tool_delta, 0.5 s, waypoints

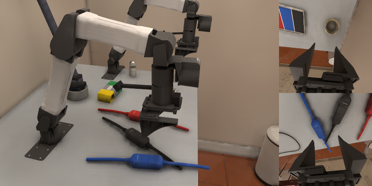R 32 434 589, 5 100 -1, 25 0 97, 75. L 195 432 1150, -1 100 -2, 28 2 96, 62. Camera 1358, 1 48 88, 100 -2 0

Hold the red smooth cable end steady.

R595673524505461497500 L538388469532499504500
